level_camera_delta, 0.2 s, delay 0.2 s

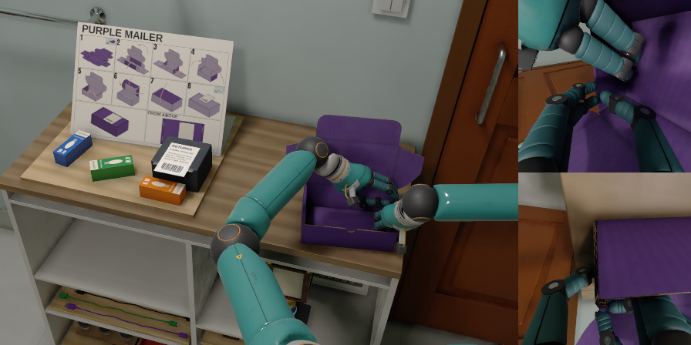R 341 972 973, -2 83 55, -100 -5 4, 1, tips 0 -15 145, 12 3 144, -12 2 145. L 331 927 1006, 80 60 2, -60 79 14, 2, tips 0 2 144, 12 -18 150, -12 -15 149. Base. Camera 995, 2 64 76, 100 -4 0

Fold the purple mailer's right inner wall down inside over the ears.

R501519500498500500499t500518492i500488495m500488495 L499523500498500504498t500500499i500519495m500514495 B500500500
